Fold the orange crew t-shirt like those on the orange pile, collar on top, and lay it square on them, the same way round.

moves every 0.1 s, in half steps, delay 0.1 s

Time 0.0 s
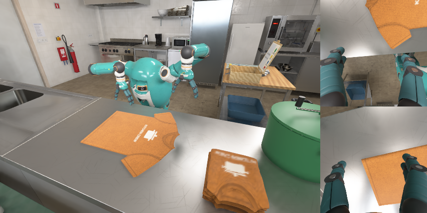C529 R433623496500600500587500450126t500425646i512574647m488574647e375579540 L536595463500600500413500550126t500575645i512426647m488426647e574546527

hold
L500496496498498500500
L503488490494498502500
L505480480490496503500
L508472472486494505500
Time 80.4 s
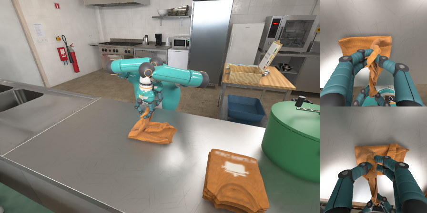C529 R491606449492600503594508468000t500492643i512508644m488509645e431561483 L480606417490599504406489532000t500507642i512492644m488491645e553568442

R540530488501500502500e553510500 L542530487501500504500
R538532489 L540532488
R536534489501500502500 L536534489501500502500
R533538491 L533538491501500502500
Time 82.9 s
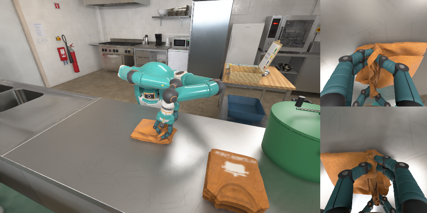C529 R511632443487599504594514469000t500492643i512508644m488509645e459577484 L501632411484599505407483531000t500507642i512492644m488491645e574580446

hold
hold
hold
hold
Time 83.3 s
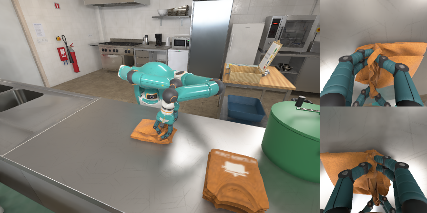C529 R511632443487599504594514469000t500492643i512508644m488509645e459577484 L501632411484599505407483531000t500507642i512492644m488491645e574580446

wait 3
R502500500500500498500t500513494i500490496m500490496 L502500500500500498500t500488494i500509496m500510496
R504500498498500496500t500511495i500491497m500492497 L504500498498500496500t500490496i500507497m500508497
R506500499498500496500t500507497i500495498m500495498 L504500498499500494500t500494497i500504498m500505498
R506500499499500494500t500498500i500503500m500502500 L504500498499500494500t500503501i500497501m500498500
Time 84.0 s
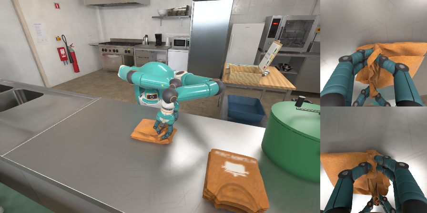C529 R512632443488599504594512469000t500491643i512508645m488509645e458577484 L501632410485599505406484531000t500508643i512492645m488491645e574579446

R506500499499500494500t500490502i500510502m500509502 L504500498497500494500t500512503i500490502m500491502
R504500498498500496500t500491502i500508502m500507502 L504500498497500494500t500510503i500492502m500493502
R504500498498500496500t500487501i500511501m500512501 L504498498499500494500t500514502i500488501m500489501
R504500498499500494500t500495500i500504500m500505500 L504498498499500494500t500505500i500495500m500496500
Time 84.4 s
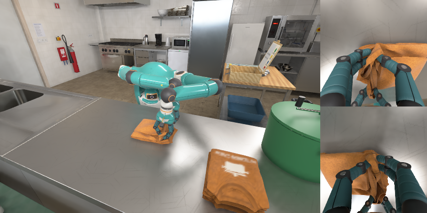C529 R513632442492600503595509469014t500484645i512516646m488515646e457577483 L502632410490599503406490532014t500516645i512485646m488485647e573579446

R504500498499500494500t500492500i500508500m500509500 L504500498499500494500t500508500i500491500m500492500
R504500498498500496500t500496500i500504500m500504500 L504500498499500494500t500503500i500497500m500497500
R504500498498500496500t500493500i500508500m500507500 L504500498497500494500t500508500i500492500m500492500
R504500498499500494500t500495500m500505500 L504500498497500494500
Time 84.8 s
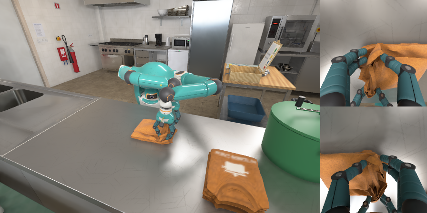C529 R514632442496600502595505469031t500475645i512523647m488524647e455577483 L503631410495600502405494532031t500525646i512477646m488477647e571578445

R504498496499500494500e490494499 L504500498499500494500t500504500
R506498497498500496500t500498500e496492502 L506500499499500494500t500502500
R510500497497500494500i500501500m500501500 L510500497497500492500m500499500
R514500497497500490500t500499500i500501500m500501500 L515498495495500489500i500499500m500499500
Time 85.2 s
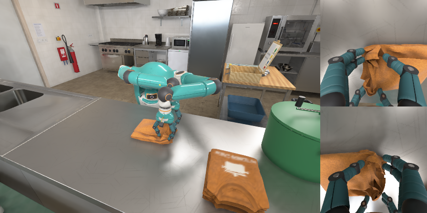C529 R515631441500600500595500469041t500470645i512529647m488529647e453576482 L504631409499600500405499532042t500530646i512471646m488471647e570578445

R517498494495500487500 L515496493495500489500e492486499
R517500494495500487500t500499500i500501500m500501500 L515502495497500488500t500501500i500499500m500499500
R517500496497500490500 L517500494497500488500
R515500493497500490500t500499500i500501500m500501500 L519502494497500488500i500499500m500499500
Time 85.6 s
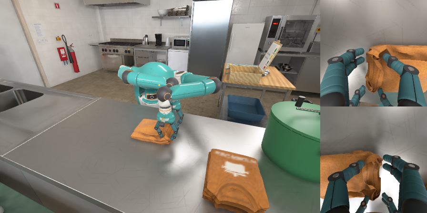C529 R519631440508600497595491469043t500469645i512529647m488529647e451576482 L508631408508600497406508532043t500531646i512470646m488471647e569576445

R517500494495500489500 L517498494495500489500
R517500496495500487500t500499500i500501500m500501500 L515498495495500489500t500501500i500499500m500499500
R517500496497500488500 L517500496497500490500
R515498493497500490500 L515500495497500490500
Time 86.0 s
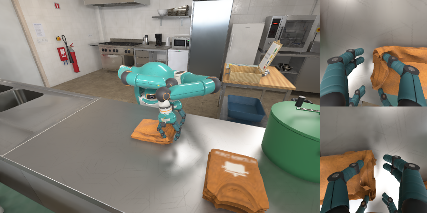C529 R523631439516598494594483469044t500468645i512530647m488530647e450577481 L512631407516599494407517531044t500531646i512470646m488470647e569576445

R511496495 L510496497
R504492498i500501500m500501500 L504492498m500499500
R502488500 L500488498
R500486500 L500484500
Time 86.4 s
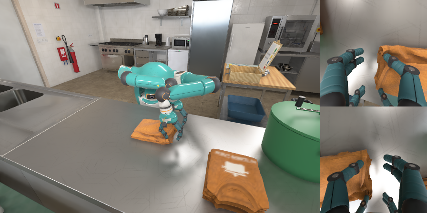C529 R525630438521598493593478469045t500468645i512531647m488531647e449578481 L514630406521598493407522531045t500532646i512469646m488469647e569575445

R498482500 L498482502
R494478501500500502500t500499500i500501500m500501500 L496478502500500502500t500501500i500499500m500499500
R490476503502500502500 L490476503
R485474505502500502500t500498500i500501500m500501500 L485474505502500502500t500501500i500498500m500499500
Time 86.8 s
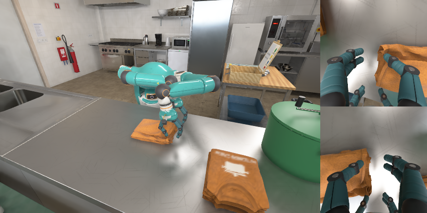C529 R524626438520598492593479469046t500468645i512531647m488531647e449576481 L514626406520598492407521531046t500532646i512469646m488469647e568574445

R479474506t500499500 L477474508t500501500
R475474510500500502500t500499500i500501500m500501500 L473474509502500502500t500501500m500499500
R471476511502500502500 L471476511t500501500
R467478511502500502500t500499500i500501500m500501500 L467478511500500502500t500501500i500499500m500499500
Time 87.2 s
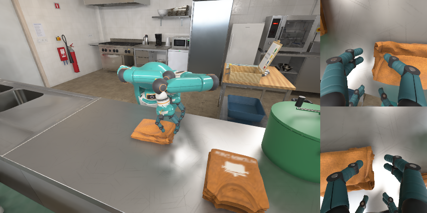C529 R520621439519598493593480469048t500467645i512532647m488532647e445572481 L509621408518598494407519531048t500533646i512468646m488468647e565572444

R463480510502500502500m500501500 L463480512500500502500
R461482512t500499500i500501500m500501500e458480498 L460482514502500502500t500501500i500499500m500499500e474480496
R458484514502502502500m500501500 L458484514502500502500t500501500m500499500e472478499
R454484514502502504500t500499500i500501500m500501500 L454484516t500501500i500499500
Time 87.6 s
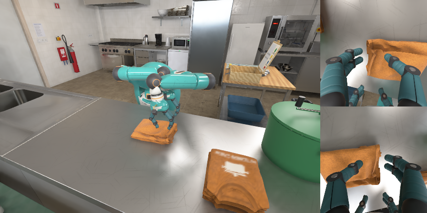C529 R512616442518598494593481469050t500466645i512533647m488533647e437569480 L501616410517598494407518531050t500534646i512467646m488467647e560569443

R452488513i500501500m500501500 L454488516500500502500t500501500m500499500e468488497
R452488513502500502500t500499500i500501500m500501500 L452490515500500504500t500501500i500499500m500499500e468478501
R454492516i500501500m500501500 L452492515t500501500e464480501
R452494515502500502500t500499500i500501500m500501500 L452494515502500502500t500501500i500499500m500499500
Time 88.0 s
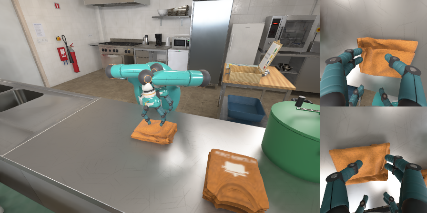C529 R502613445515599494593483468051t500465645i512534647m488534647e427566481 L491613414515599494406516531051t500535646i512466646m488466647e552565443

R452496513i500501500m500501500 L452496517t500501500m500499500
R452500513502500502500t500499500i500501500m500501500 L452500515502500502500t500501500i500499500m500498500
R455502512502500504500t500499500i500501500m500501500 L454502516t500501500i500499500
R455502512t500498500i500501500m500501500 L456504516500500504500t500501500i500498500
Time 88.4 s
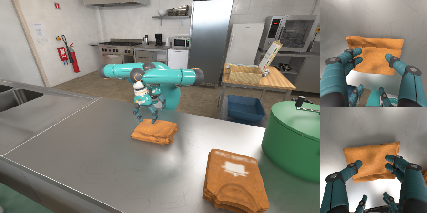C529 R491612449514599495594485468053t500464645i512534647m488534647e416566482 L481612418514599495406515532053t500536645i512466646m488465647e543564442

R457506510t500499500i500501500m500501500 L458506514t500501500i500499500
R459510510502500502500t500499500i500502500m500502500e461500510 L461510512502500502500t500501500i500499500m500499500
R463514508i500501500 L463512512502500502500t500501500
R467514505502500504500i500501500m500501500 L469514511
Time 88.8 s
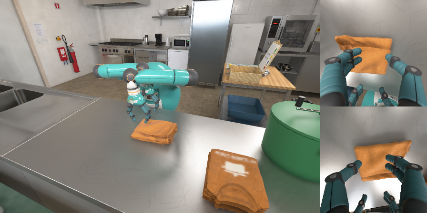C529 R482614451512599495594487468055t500463645i512535647m488535646e407567484 L471614421512599496406513532055t500537645i512465646m488464647e536565442

R472516503 L475516508500500502500
R478516502t500499500i500501500 L479516506t500501500i500499500m500499500
R484516502 L485516505500502502500
R488512501 L490514503
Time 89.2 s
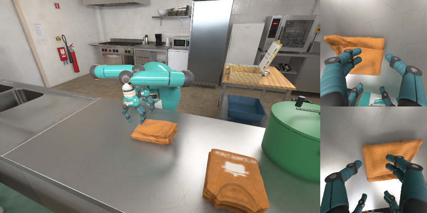C529 R476617452511599496594489468056t500463645i512536646m488536646e402569485 L465617423511599496406512532056t500537645i512464646m488464647e531566442

R492510499500500502500 L492510501502500502500
R494508499 L494508501
hold
hold
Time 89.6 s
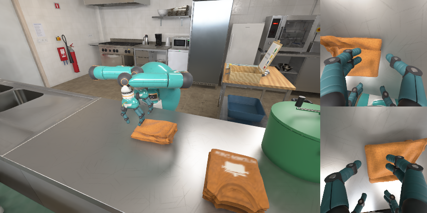C529 R473620452510599496594489468057t500462645i512537646m488536646e400570485 L463619423510599497406510532057t500538645i512464646m488463647e530568441

R500500500
hold
E502499
E519495
E545489
E569483
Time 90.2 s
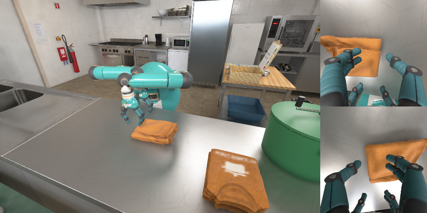C529 R473620452510599496594489468057t500462645i512537646m488536646e400570485 L463620423510599497406510532057t500538645i512464646m488463647e530568441

E574482
E556486
hold
hold
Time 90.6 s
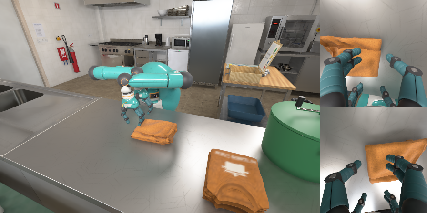C529 R473620452510599496594489468057t500462645i512537646m488536646e400570485 L463620423510599497406510532057t500538645i512464646m488463647e530568441

hold
hold
hold
hold
R496520503497500501500t500501500i500498500m500498500 L497520501496500500500t500498500i500501500m500502500
